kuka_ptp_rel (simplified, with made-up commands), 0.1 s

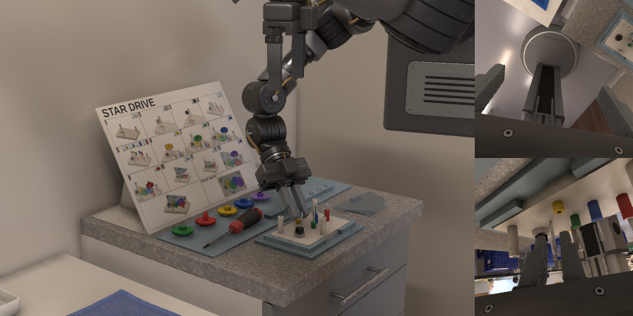R joints 75 37 -123 85 -46 37 1, 369 -233 51, -53 48 -70, -67 -74 0, 16. L joints 119 5 -86 133 -74 25 -137, 315 38 394, 0 0 -100, 0 -100 0, 110. Torso joints 924. Camera -27 1119 593, 35 -89 -29, -93 -37 0

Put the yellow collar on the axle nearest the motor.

R: PTP_REL {A1 0.94, A2 0.65, A3 0.25, A4 2.63, A5 -0.27, A6 -3.98, A7 1.53}
